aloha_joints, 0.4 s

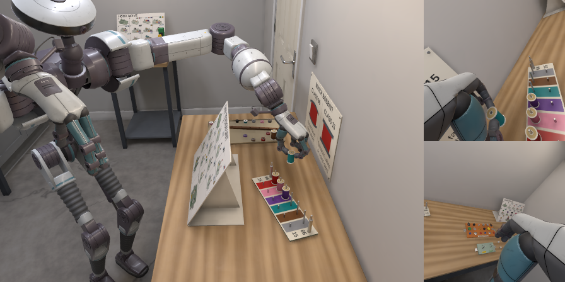R joints 113 60 -45 119 -105 105 -131, 637 -291 1269, 0 0 -100, 100 0 0, 119, tips 21 -14 152, 30 130 154, 6 130 155. L joints 126 69 -108 103 60 -47 49, 783 416 920, 5 -1 -100, -100 -1 -5, 11, tips 24 -36 133, 26 -78 135, 9 -55 78. Torso joints 418. Base. Camera 1231 -547 1643, -56 64 -53, 77 64 -4
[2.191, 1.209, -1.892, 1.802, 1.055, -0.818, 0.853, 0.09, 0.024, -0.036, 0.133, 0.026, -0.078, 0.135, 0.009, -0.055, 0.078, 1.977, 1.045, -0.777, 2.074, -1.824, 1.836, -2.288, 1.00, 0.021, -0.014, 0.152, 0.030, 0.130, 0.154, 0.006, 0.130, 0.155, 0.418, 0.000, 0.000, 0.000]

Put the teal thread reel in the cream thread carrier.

[2.179, 1.012, -1.875, 1.741, 0.944, -0.960, 1.144, 0.00, 0.025, -0.040, 0.131, 0.027, -0.074, 0.134, 0.009, -0.055, 0.078, 1.976, 1.046, -0.776, 2.074, -1.823, 1.834, -2.288, 1.00, 0.021, -0.014, 0.152, 0.030, 0.130, 0.154, 0.006, 0.130, 0.155, 0.418, 0.000, 0.000, 0.000]
